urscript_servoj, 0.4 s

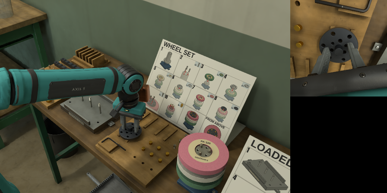R joints 28 -12 121 0 71 -35, 462 -216 872, 0 0 -100, -12 99 0, 40. Base. Camera -211 -608 1644, 70 34 -62, 44 -90 0
servoj([0.4953, -0.2100, 2.1091, 0.0019, 1.2420, -0.6137])
rq_move(162)
set_base([0.000, 0.000, 0.0000])

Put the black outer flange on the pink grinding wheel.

servoj([0.4956, -0.2093, 2.1049, 0.0019, 1.2466, -0.6140])
rq_move(255)
